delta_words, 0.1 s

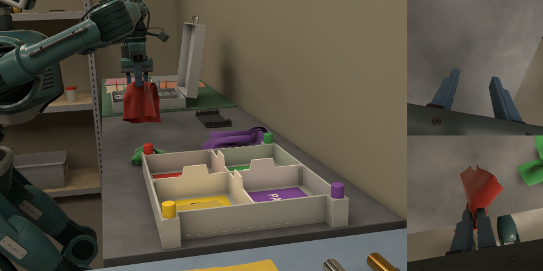R -202 208 1455, 0 100 1, 20 1 -98, 8. L -245 281 1724, -2 100 0, -98 -2 -19, 44. Base. Camera 401, -1 25 97, 100 4 0

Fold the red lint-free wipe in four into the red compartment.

R right 11 up 6 near 28 tipaway 0 close 3 L right 0 B500500500
